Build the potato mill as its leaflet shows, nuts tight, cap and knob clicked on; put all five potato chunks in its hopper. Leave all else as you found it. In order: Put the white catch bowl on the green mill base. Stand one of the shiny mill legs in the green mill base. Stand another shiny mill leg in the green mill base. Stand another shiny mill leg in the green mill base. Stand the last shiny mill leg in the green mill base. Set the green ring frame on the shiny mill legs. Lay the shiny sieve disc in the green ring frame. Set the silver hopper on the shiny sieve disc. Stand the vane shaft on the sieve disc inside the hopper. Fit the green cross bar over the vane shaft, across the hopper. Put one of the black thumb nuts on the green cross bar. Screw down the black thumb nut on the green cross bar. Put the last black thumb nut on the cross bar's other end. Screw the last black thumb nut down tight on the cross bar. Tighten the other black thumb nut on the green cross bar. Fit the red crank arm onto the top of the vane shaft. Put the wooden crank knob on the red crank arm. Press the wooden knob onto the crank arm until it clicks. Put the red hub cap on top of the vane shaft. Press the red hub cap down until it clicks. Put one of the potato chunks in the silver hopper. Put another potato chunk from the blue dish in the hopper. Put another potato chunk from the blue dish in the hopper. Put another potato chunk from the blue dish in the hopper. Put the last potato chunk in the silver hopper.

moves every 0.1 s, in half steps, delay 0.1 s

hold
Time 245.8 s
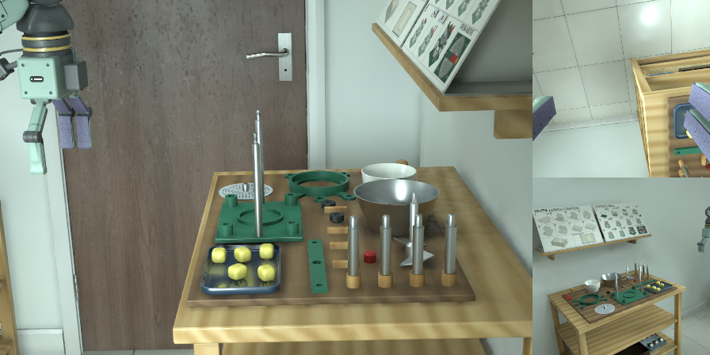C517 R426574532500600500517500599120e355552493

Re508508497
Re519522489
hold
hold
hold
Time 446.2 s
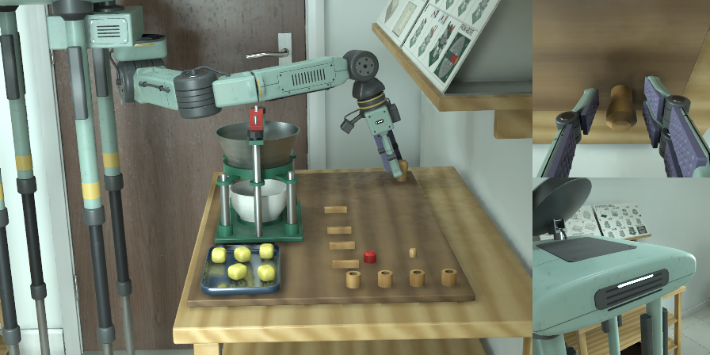C517 R570634715532595499503500600045e461586701

R520508499
R512504501
R504502500
hold
R500500500500500500460
R500500500500500500460
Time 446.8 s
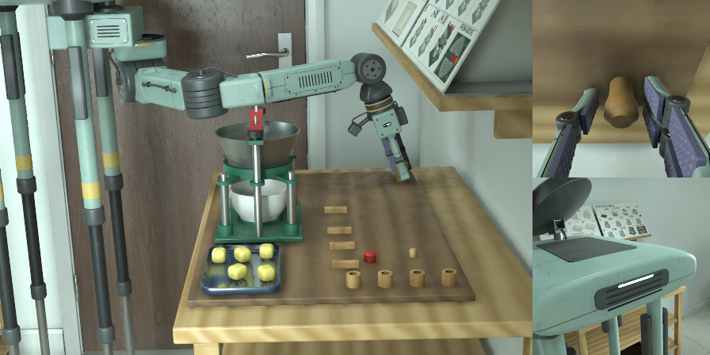C517 R574635715533595499502500600045e465586703

R500500500500500500460
R500500500500500500460
R500500500500500500464
hold
hold
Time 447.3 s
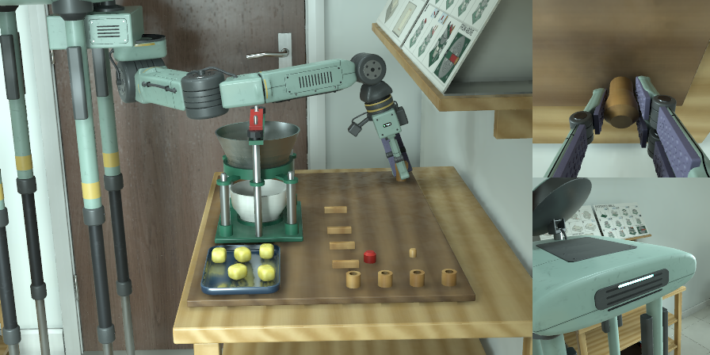C517 R574635715532595499502500600028e465586703

hold
hold
hold
R480490499
R458480495500504500500
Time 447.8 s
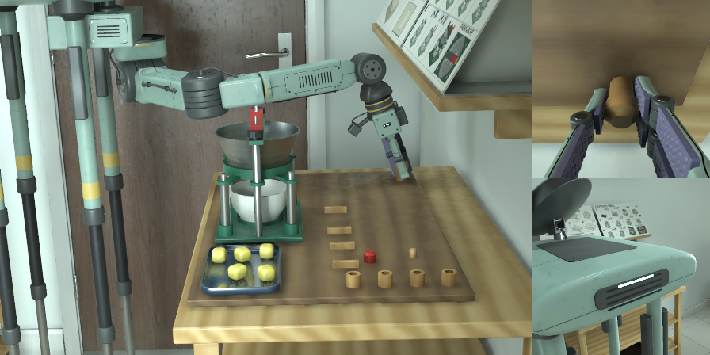C517 R573635715532595499502500600027e465586703

R437476480500522498500
R426480463502542496500
R421480447502552494500
R422472437502552494500e421488475
R432460429502542498500
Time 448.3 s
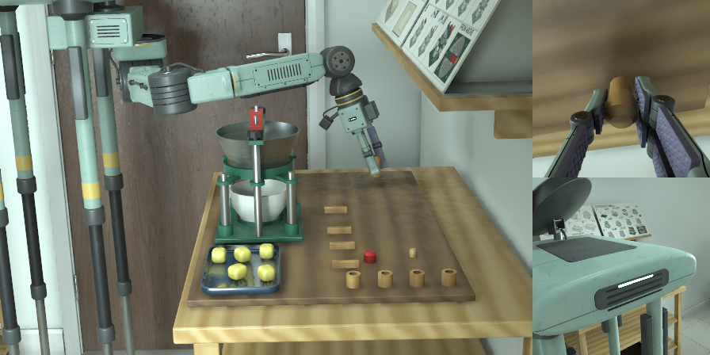C517 R555629706535593490533498595027e448583696

R445450424502532502500
R455442423502526504500
R457440423502522504500
R457438421502522504500
R457438423502520504500
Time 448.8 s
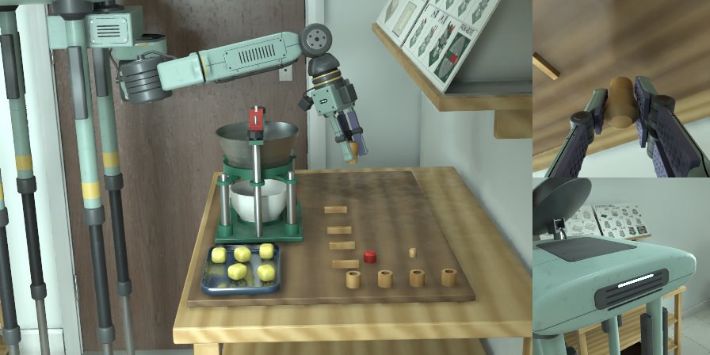C517 R541615686530594483557497582027e435576693

R457436421500520504500
R457438423500520504500
R457438423500522504500
R457438423502522504500
R457438421500522504500
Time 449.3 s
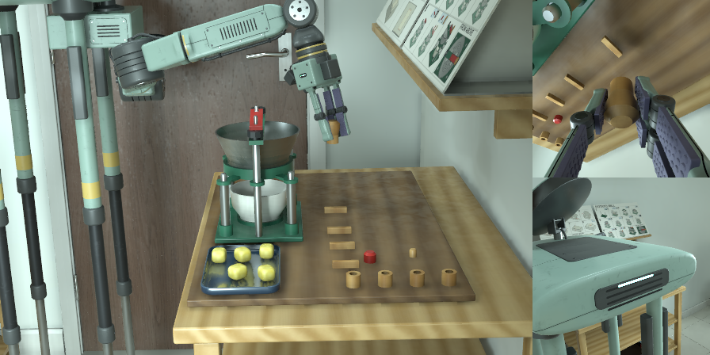C517 R530598666523595479572498570027e431567695

R457440421500522504500
R455438423500522504500
R455438423500522504500
R455442423500524504500
R449446423500528504500
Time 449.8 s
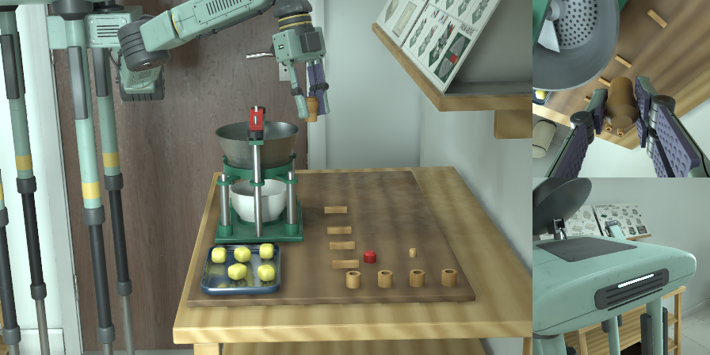C517 R518581645515596476584500554027e434558698

R439456424500536502500
R431466427500546502500
R424480435500552500500
R425492445500552500500
R438500460500542500500
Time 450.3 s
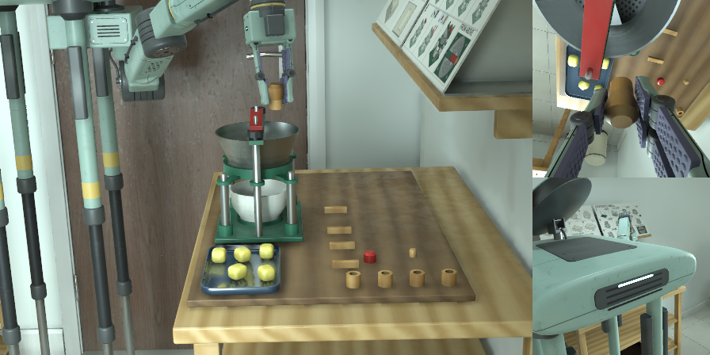C517 R500572626505597474598500518027e443552703

R462502475500530500500
R481502489500516500500
hold
hold
R502500500
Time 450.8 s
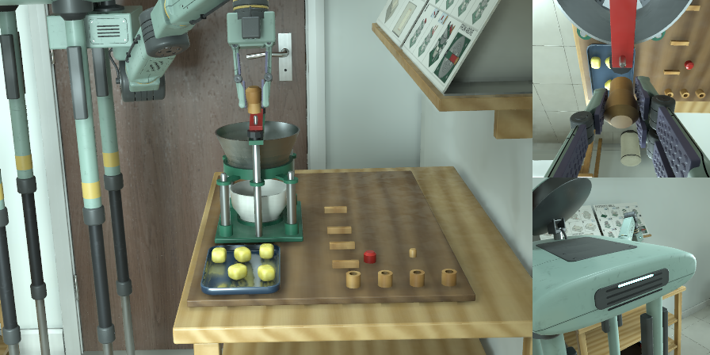C517 R493572622500597474600500499027e445552704

hold
hold
R501502512
R502504524498500502500
R499506522e457510483
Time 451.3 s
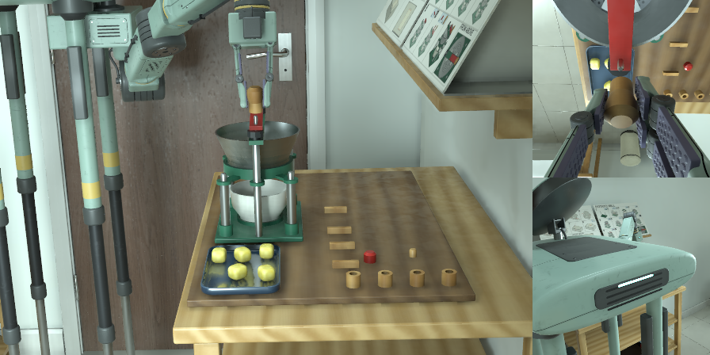C517 R493572623500597474600500499027e443552703

R499506514
R500510506
R500512502
R500514500
R500514500
